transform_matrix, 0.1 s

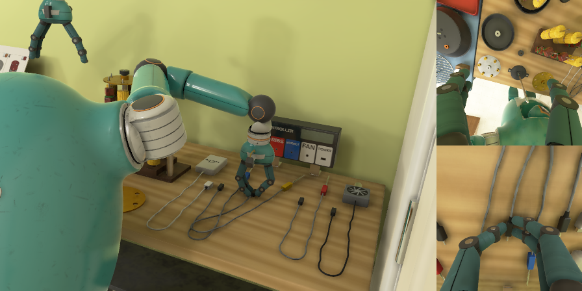R 388 -415 817, 5 0 -100, 12 99 0, 7, tips 0 -12 145, 12 12 146, -12 11 146. L 432 163 1128, 0 0 -100, 0 -100 0, 126, tips 0 75 145, 12 -74 147, -12 -74 147. Base. Camera -621 -473 1319, 92 15 -35, 18 -98 6
right matrix: -0.991 0.120 0.053 0.388 0.120 0.993 -0.004 -0.415 -0.053 0.003 -0.999 0.817; gripper: 0.007; thumb: 0.000 -0.012 0.145; index: 0.012 0.012 0.146; middle: -0.012 0.011 0.146
left matrix: 1.000 0.001 0.000 0.432 0.001 -1.000 -0.001 0.163 0.000 0.001 -1.000 1.128; gripper: 0.126; thumb: 0.000 0.075 0.145; index: 0.012 -0.074 0.147; middle: -0.012 -0.074 0.147
base: 0.000 0.000 0.000

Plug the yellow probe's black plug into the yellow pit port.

right matrix: -0.991 0.121 0.052 0.388 0.121 0.993 -0.002 -0.415 -0.052 0.004 -0.999 0.816; gripper: 0.000; thumb: 0.000 0.013 0.131; index: 0.012 -0.006 0.137; middle: -0.012 -0.009 0.137
left matrix: 1.000 0.001 0.000 0.432 0.001 -1.000 0.000 0.162 0.000 0.000 -1.000 1.128
